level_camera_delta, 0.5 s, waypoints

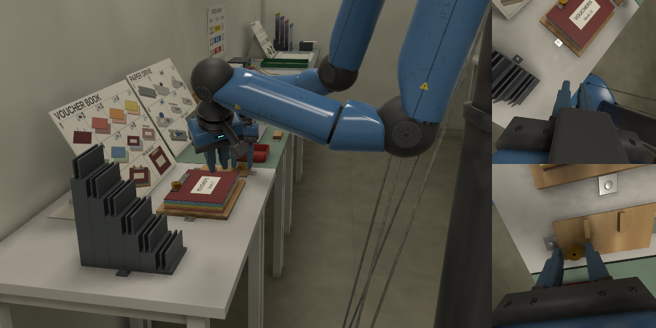R -12 507 1417, 0 100 0, -98 0 18, 38. L -59 339 950, -2 85 53, 93 -18 31, 16. Base. Camera 533, 0 34 94, 100 0 0

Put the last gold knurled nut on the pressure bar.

R499503500500500500462 L500500500
